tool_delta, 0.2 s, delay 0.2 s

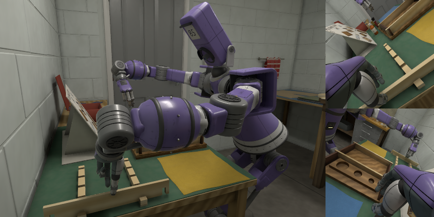R -181 238 1100, 13 99 5, 36 0 -93, 28, tips 15 25 124, 24 68 125, 6 69 125, -10 41 66. L -132 324 471, -7 100 -3, 37 0 -93, 23, tips 15 -28 124, 23 -65 126, 6 -65 126, -10 -40 66. Base. Camera 395, 0 23 97, 100 -1 0

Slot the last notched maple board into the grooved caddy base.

R500500500500500500501t500499501i499500500m500500500r500500499 L501501524500499501485t500493500i500510500m500510500r500500500 B500500500
